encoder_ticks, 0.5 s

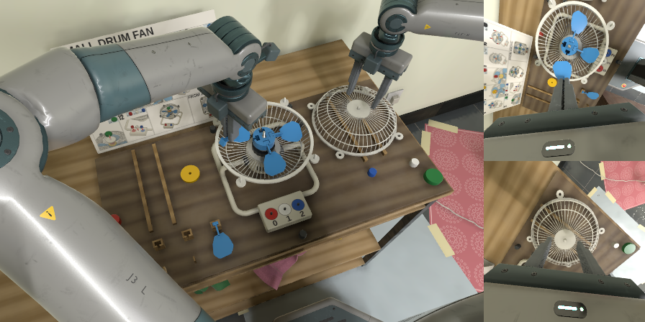R joints 100 41 -100 95 -83 86 113, 644 -246 125, 0 0 -100, -87 -50 0, 64. L joints 133 28 -125 111 115 -66 6, 572 144 241, 14 1 -99, -87 -47 -13, 3. Torso joints 636. Base. Camera 150 250 849, 49 -15 -86, -33 -94 -2
3186,2513,910,3128,1103,3023,3337,64,3563,2371,623,3310,3351,1299,2114,3,636,0,0,2048

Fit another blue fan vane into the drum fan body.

3187,2513,910,3128,1103,3023,3338,64,3559,2219,583,3273,3203,1439,2853,0,636,0,0,2048
